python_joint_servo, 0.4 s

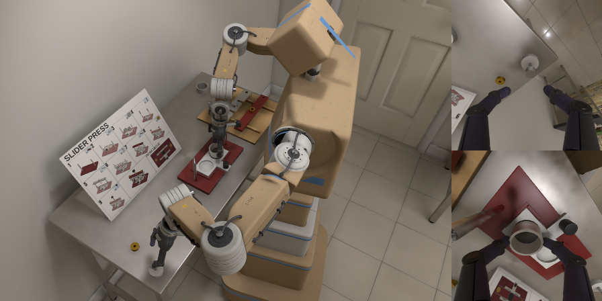R joints 95 -7 -110 95 -68 -3 73, 325 -17 56, 8 4 -100, -49 87 -1, 51, tips 0 -35 146, 0 33 146. L joints 103 77 -115 120 -68 -28 68, 367 488 97, 37 20 -91, -49 87 0, 56, tips 0 37 146, 0 -36 147. Torso joints 569. Base. Camera 3 922 1200, 19 -62 -76, -96 -29 0
right.servo_j([1.651, -0.124, -1.921, 1.658, -1.186, -0.048, 1.268])
right.gripper.move(0.051)
right.move_thumb(0.000, -0.035, 0.146)
right.move_index(0.000, 0.033, 0.146)
left.servo_j([1.791, 1.349, -2.006, 2.095, -1.192, -0.483, 1.194])
left.gripper.move(0.056)
left.move_thumb(0.000, 0.037, 0.146)
left.move_index(0.000, -0.036, 0.147)
torso.move(0.569)
base.move(0.000, 0.000, 0.000)

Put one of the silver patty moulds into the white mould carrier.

right.servo_j([1.636, -0.130, -1.934, 1.638, -1.176, -0.058, 1.255])
right.gripper.move(0.036)
right.move_thumb(0.000, -0.019, 0.143)
right.move_index(0.000, 0.009, 0.140)
left.move_thumb(0.000, 0.038, 0.146)
